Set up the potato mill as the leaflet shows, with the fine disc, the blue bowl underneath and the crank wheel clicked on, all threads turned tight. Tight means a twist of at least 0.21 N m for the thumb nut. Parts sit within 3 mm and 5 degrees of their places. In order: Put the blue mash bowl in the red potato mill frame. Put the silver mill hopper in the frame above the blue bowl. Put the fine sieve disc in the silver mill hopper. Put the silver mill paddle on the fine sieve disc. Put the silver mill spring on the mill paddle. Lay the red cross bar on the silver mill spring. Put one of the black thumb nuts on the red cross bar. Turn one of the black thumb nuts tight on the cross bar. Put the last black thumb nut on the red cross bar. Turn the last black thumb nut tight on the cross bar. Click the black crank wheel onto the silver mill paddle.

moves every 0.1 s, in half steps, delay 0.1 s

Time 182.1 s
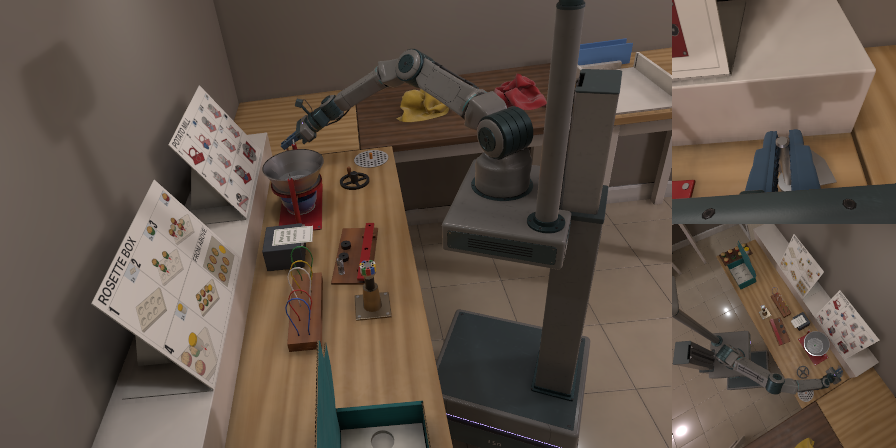C535 R422721692415553500500500600009e541651654

R503470501
R506456499
R512438497
R518424494500498500500
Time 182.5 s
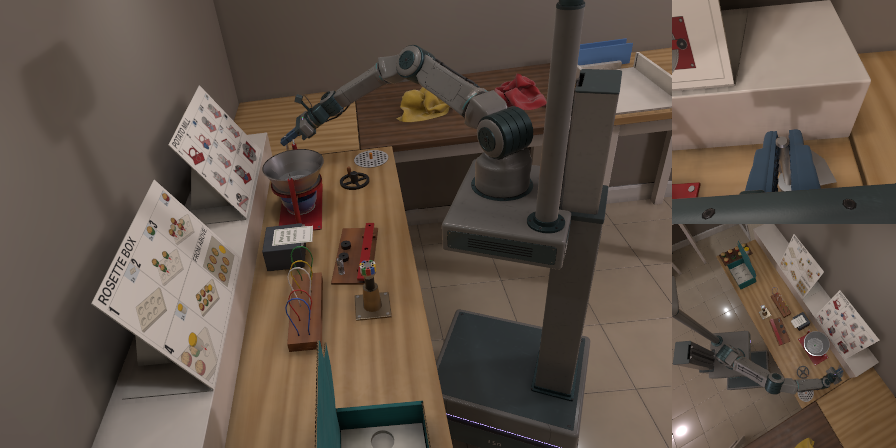C535 R423716692415553500500500600009e542647654

R523412491
R523406489500496500500
R527398482500494500500
R526392473500494500500
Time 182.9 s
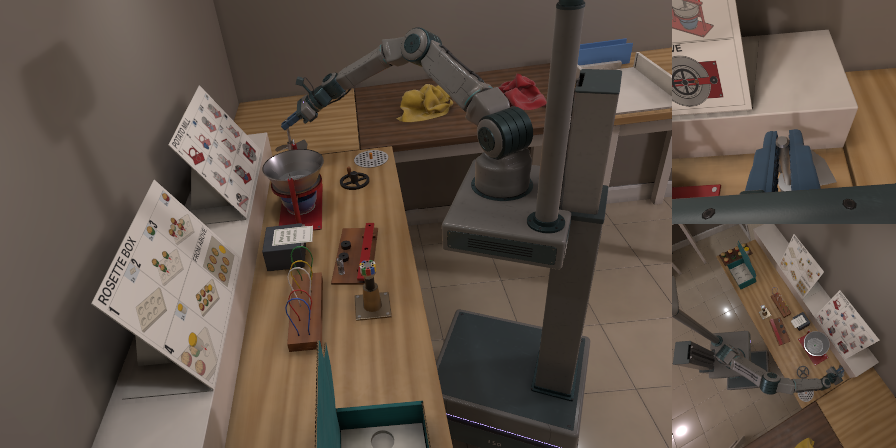C535 R427699690415553499498500600009e546633651

R527388463500492500500e537422469
R526390453500490500500e537426464
R523402440500488500500
R518414427500486500500
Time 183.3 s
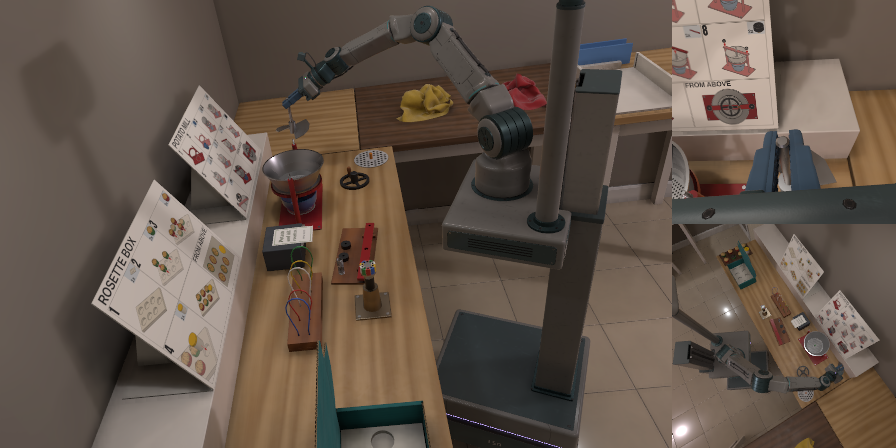C535 R432677683415553494493500600009e553617644

R513428411500482500500
R509442400500480500500
R506460388500480500500
R504478380500480500500
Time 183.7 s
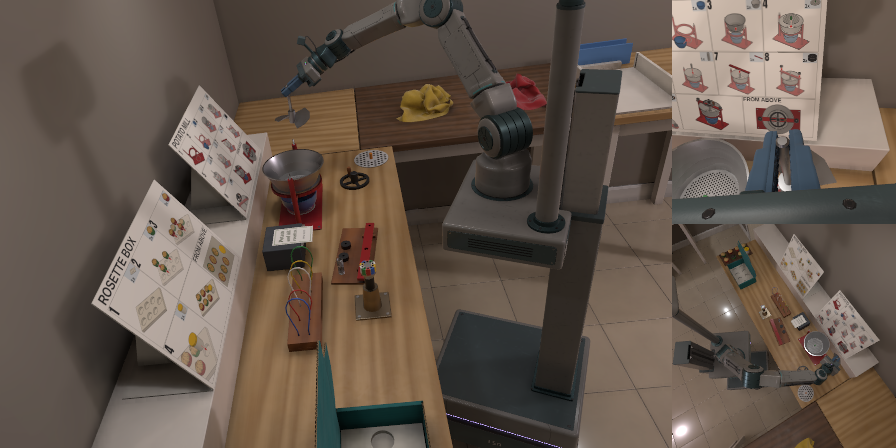C535 R436662666417553484482500598009e558605635

R501502379500480500500
R497524384498482501500
R494548399498484501500
R494566418500486500500e493524527
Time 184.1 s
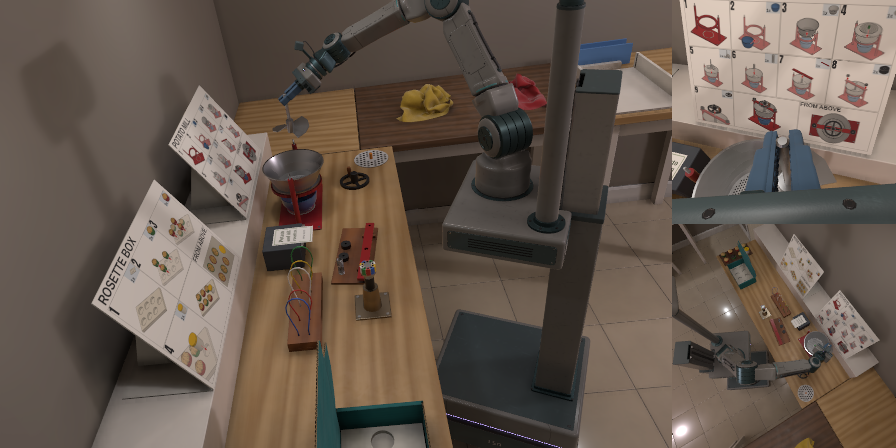C535 R436662641419553474469500595009e561599630

R495578440500490500500
R495584456500494500500
R497580471500496500500
R499568482
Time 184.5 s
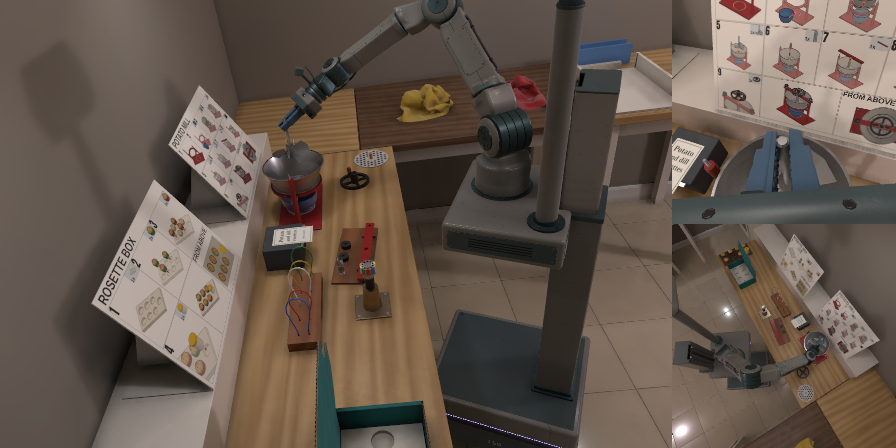C535 R435677627421553468462500592009e559606637

R500546493
R501528497
R500512500
hold
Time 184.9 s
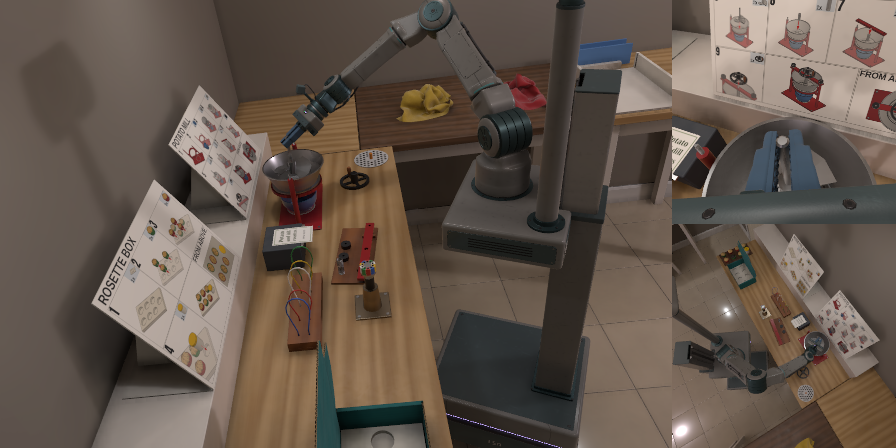C535 R434688625422553467461500592009e557613643

hold
hold
R502502499
R502508499
R504516500
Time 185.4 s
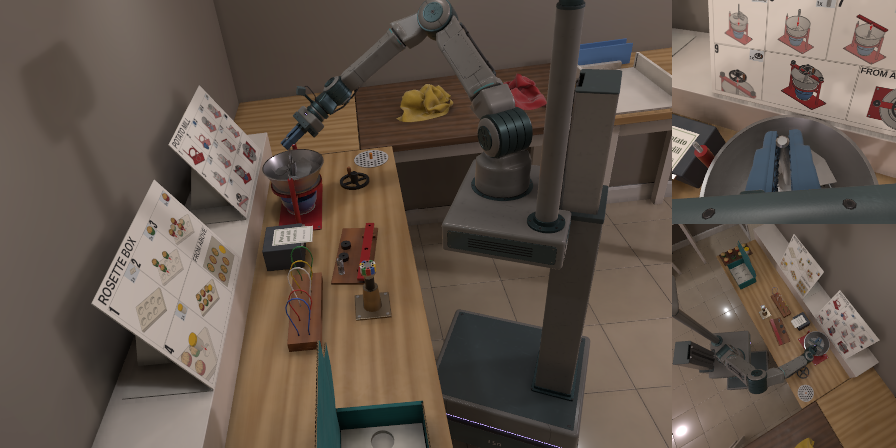C535 R435689625422553467461500592009e557614643

R504520500497500499500
R504522500
R503524498
R502524499
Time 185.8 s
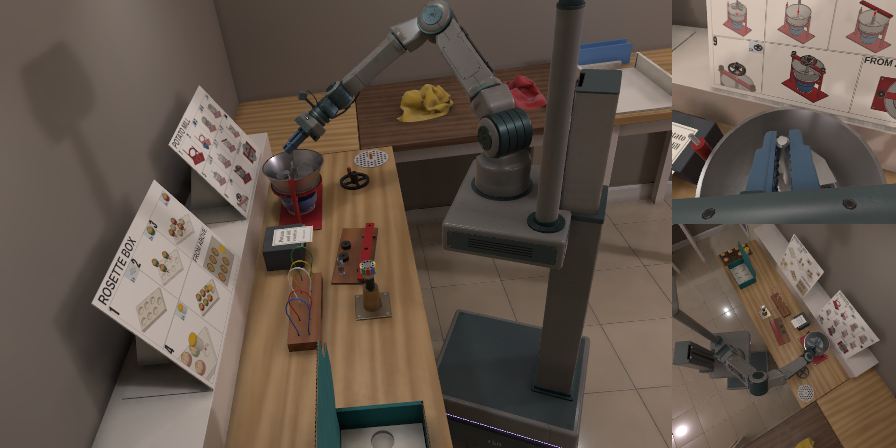C535 R435693625422553467461501592009e557617645

R499522498
R499520498
R499518498
R500512500
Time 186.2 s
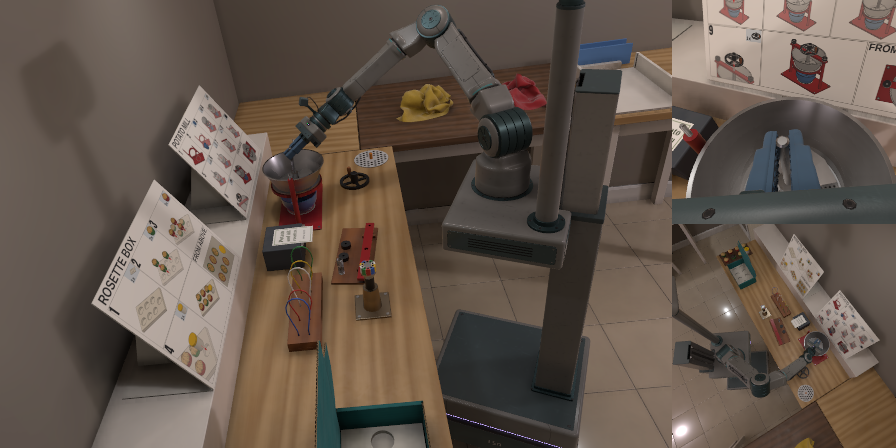C535 R435697625422553467461501592009e556621648

R500506500
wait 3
R501500502
hold
R501502502500500500523
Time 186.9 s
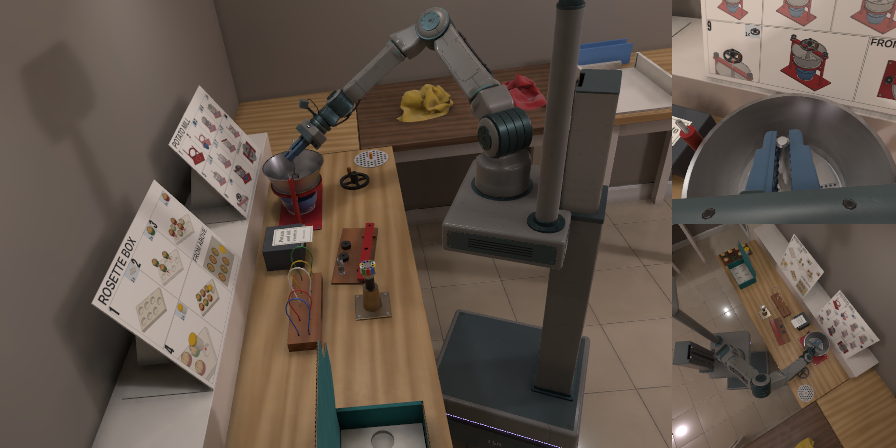C535 R435699625422553467461501592009e556622649

R500502500
hold
hold
hold
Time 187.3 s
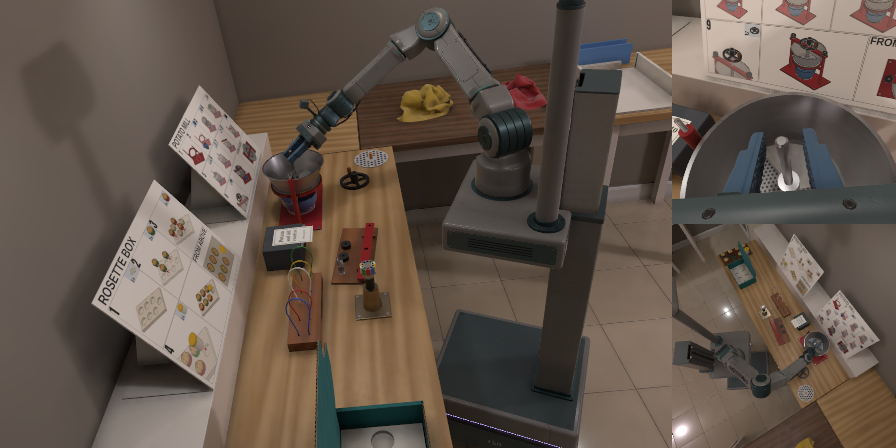C535 R435699625422553467461501592032e556623649

R503498501
R508494502
R518488508
R528482512
R532476516
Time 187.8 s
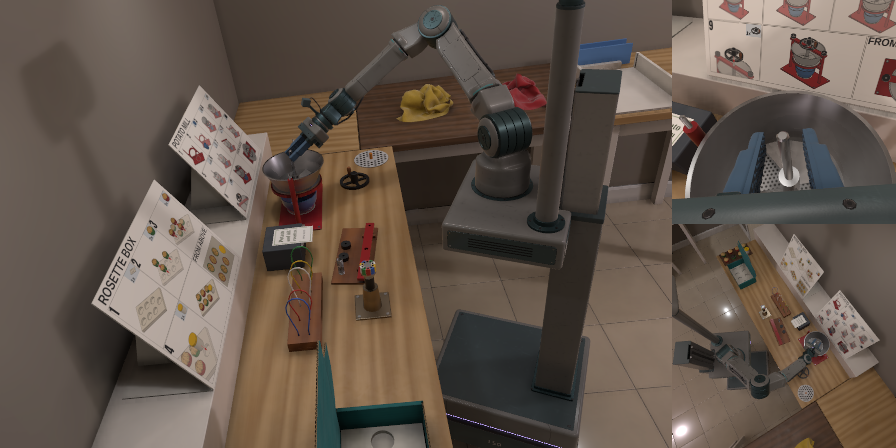C535 R438698626422553467461501592032e558621649

R535476517
R529480513
R519488510
R508494502
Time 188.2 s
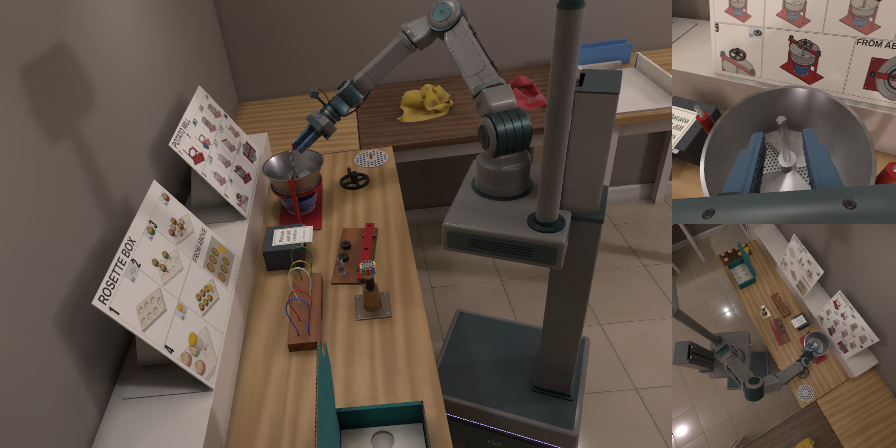C535 R444693629422553467461501592032e564617648

hold
hold
hold
R503500494500496500500
R509498483502492499500
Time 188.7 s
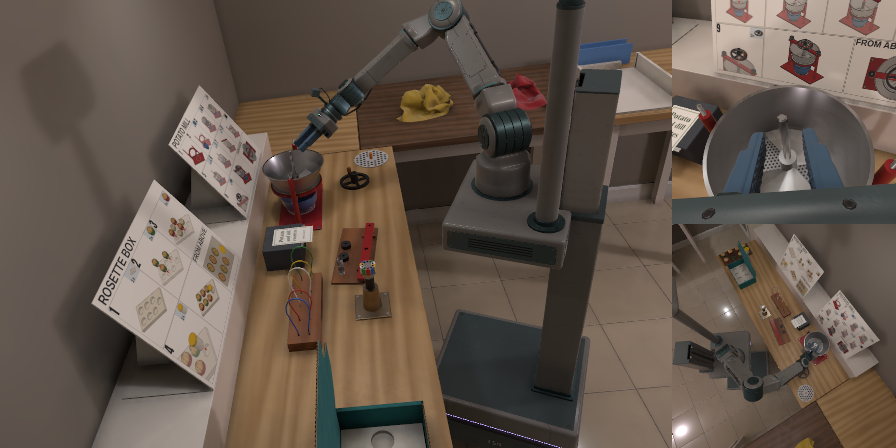C535 R445693629422553466461501592032e565616648

R519496466502488499500
R528496449503484501500
R538498429500478500500
R543502415500474500500
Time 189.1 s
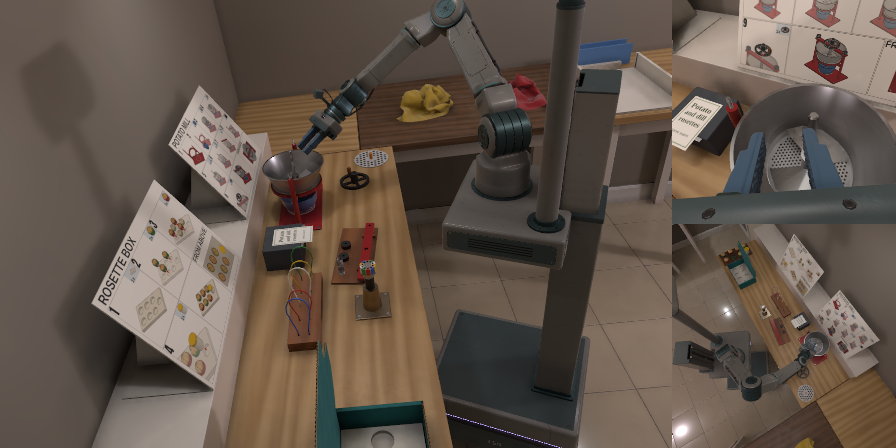C535 R449692621426553460452499588032e567614647

R546508404500472500500e510498501
R547514398500470500503e503504505
R546524397499470498500e492510507
R543532394499470498500
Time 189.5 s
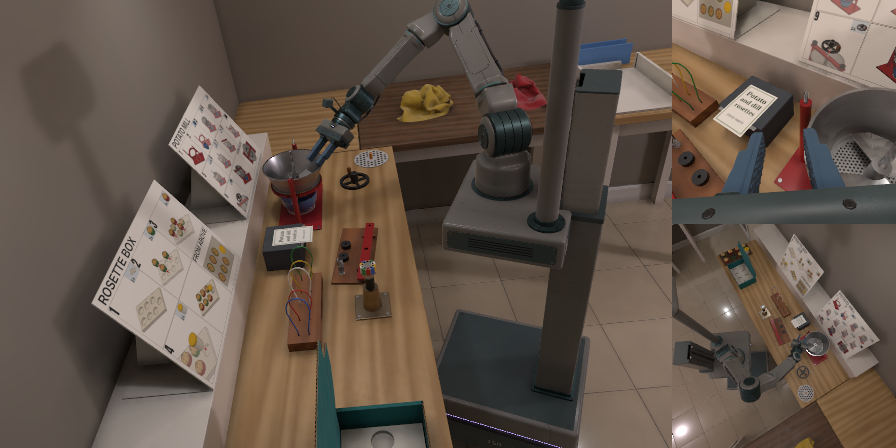C535 R459694601435554446436500577035e568613647

R539540392502470499500
R535546394502468499500
R532556396502470496500
R527564399504470495500
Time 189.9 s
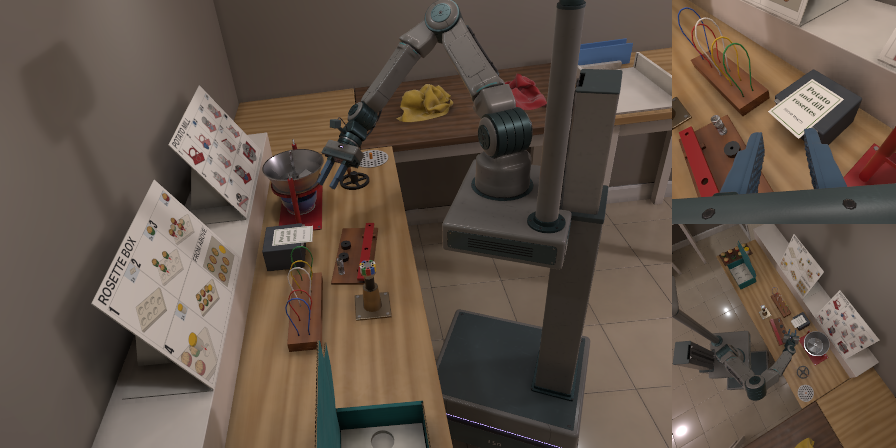C535 R466703580449555434421500561035e562618648

R522568402505470497500
R516570405505472497500
R514572409507472496500
R511572412507472496500
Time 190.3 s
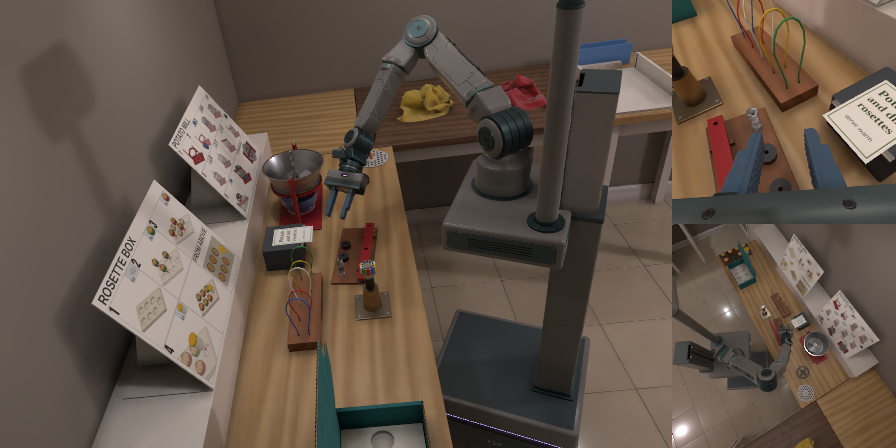C535 R471717560465558427410500544035e546626646

R508564422506476499500
R507554436504480500500
R504536456503486498500
R501522474
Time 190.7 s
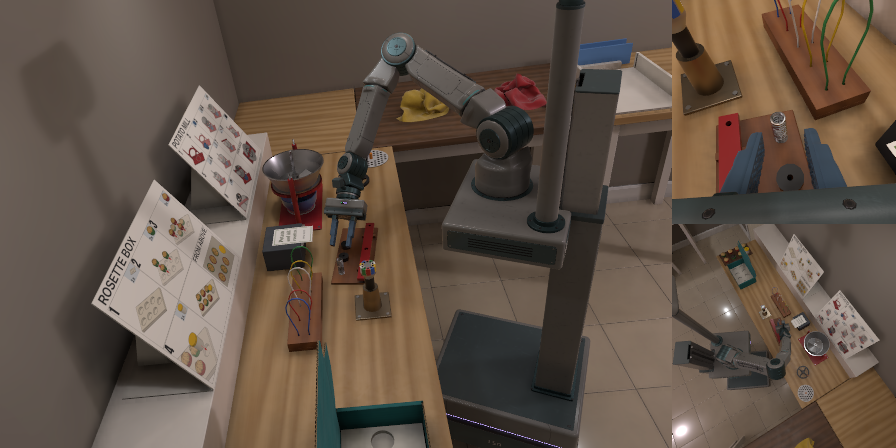C535 R472730544478561424404500528035e529634639

R500508488502498499500
hold
hold
hold
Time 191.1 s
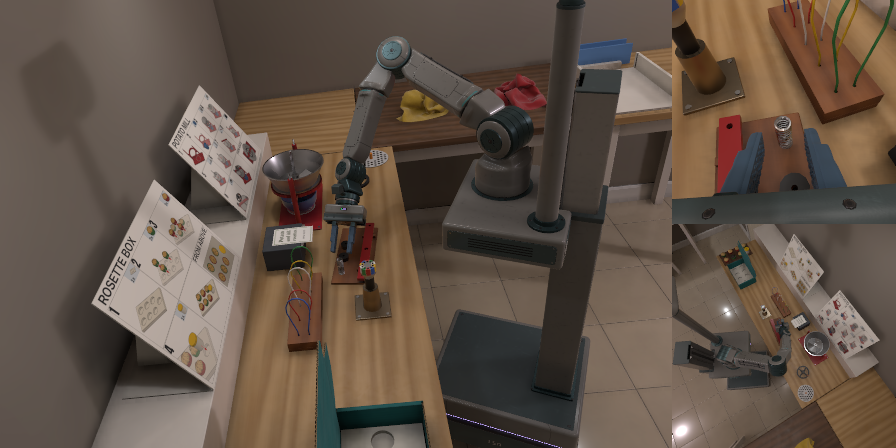C535 R472731542480562424403500526035e525635636

R501502497
R499506494
R497510488
R494514482
R494518478498500501500
